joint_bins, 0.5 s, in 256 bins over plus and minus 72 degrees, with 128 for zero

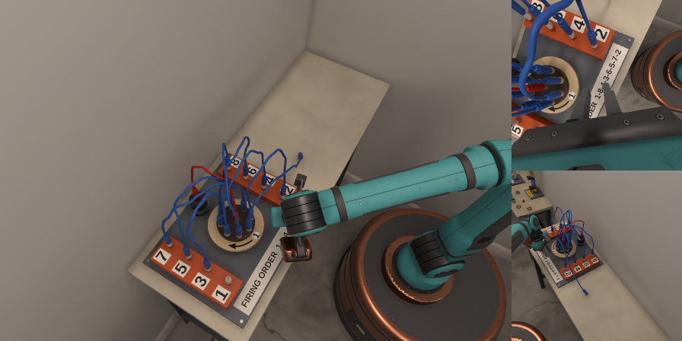R joints -20 -5 109 -23 78 -80, 595 104 139, 11 -37 -92, -96 -26 -1, 24. Camera 625 523 1014, 8 -53 -84, -98 -17 2

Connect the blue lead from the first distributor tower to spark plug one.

156 113 140 163 122 172 55
